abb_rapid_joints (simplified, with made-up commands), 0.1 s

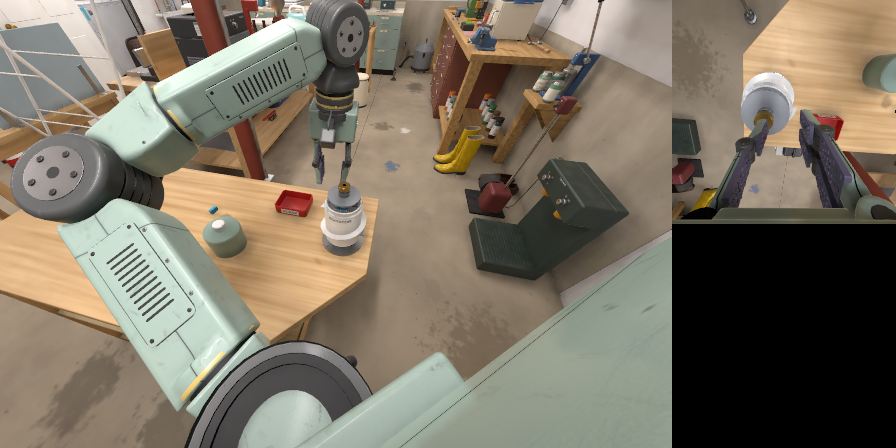R joints -27 110 66 106 67 106 128, 601 -217 246, 7 1 -100, 56 82 5, 39. Torso joints 581. Base. Camera 226 -35 548, 59 -30 -75, -45 -89 0
MoveAbsJ [-26.5,110.1,65.8,105.8,67.1,106.4,128.0], v10, fine, tool0;
g_MoveTo 39.5;
Set_torso [580.7];
Set_base [0.0,0.0,0.0];

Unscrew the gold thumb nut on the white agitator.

MoveAbsJ [-22.7,108.3,65.6,103.8,66.5,107.9,139.9], v200, fine, tool0;
Set_base [-0.1,-0.1,0.0];
